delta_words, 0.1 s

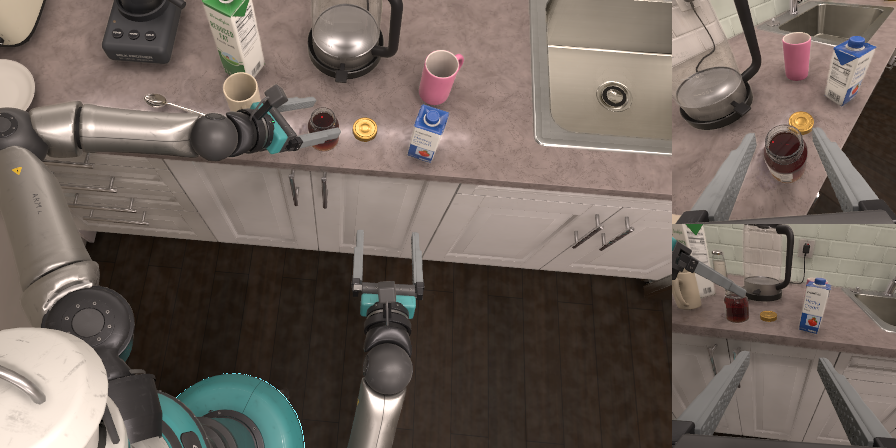R 85 870 282, 6 32 95, 100 -1 -6, 80. L -29 853 504, 68 56 48, 58 0 -82, 66. Camera 936, 0 94 34, 100 0 0

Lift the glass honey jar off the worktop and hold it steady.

R right 0 L right 4 down 7 away 3
